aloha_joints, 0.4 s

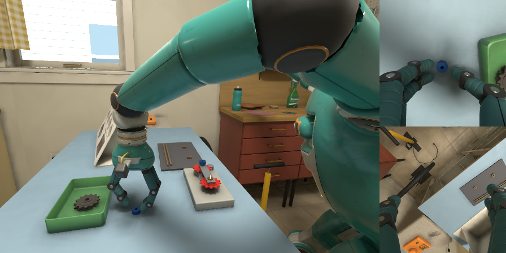R joints 135 64 -67 87 116 -115 -29, 478 -167 341, 0 0 -100, 0 100 0, 126, tips 0 -75 146, 12 74 147, -12 74 147. L joints 122 88 -114 91 -72 67 42, 521 424 32, 1 0 -100, 93 36 1, 26, tips 0 22 146, 12 -21 147, -12 -21 147. Torso joints 400. Base. Camera 253 725 318, 40 -88 -26, -91 -42 3
[2.125, 1.534, -1.983, 1.585, -1.263, 1.177, 0.739, 0.21, 0.000, 0.022, 0.146, 0.012, -0.021, 0.147, -0.012, -0.021, 0.147, 2.356, 1.111, -1.172, 1.510, 2.016, -2.003, -0.510, 1.00, 0.000, -0.075, 0.146, 0.012, 0.074, 0.147, -0.012, 0.074, 0.147, 0.400, 0.000, 0.000, 0.000]

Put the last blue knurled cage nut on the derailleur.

[2.096, 1.517, -1.995, 1.571, -1.265, 1.141, 1.184, 0.20, 0.000, 0.022, 0.146, 0.012, -0.021, 0.147, -0.012, -0.021, 0.147, 2.356, 1.111, -1.172, 1.510, 2.016, -2.003, -0.510, 1.00, 0.000, -0.075, 0.146, 0.012, 0.074, 0.147, -0.012, 0.074, 0.147, 0.400, 0.000, 0.000, 0.000]
